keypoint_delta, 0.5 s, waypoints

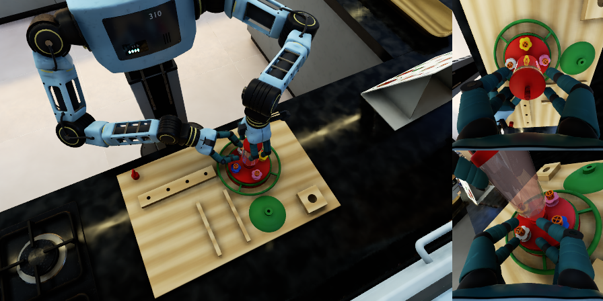R 37 805 415, 90 43 -9, -30 45 -84, 25, tips 19 -21 131, 19 21 131, -19 21 131, -19 -21 131. L 84 713 385, 1 100 0, 33 0 -94, 55, tips 19 36 131, 19 -36 131, -19 -36 131, -19 36 131. Base. Camera 880, 1 89 46, 100 -1 0

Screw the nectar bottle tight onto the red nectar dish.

R500505498500500505496504497t500500500i500500500m500520503r500500500 L500501499485500531515500471t500469492i500543486m500543486r500458486 B500500500
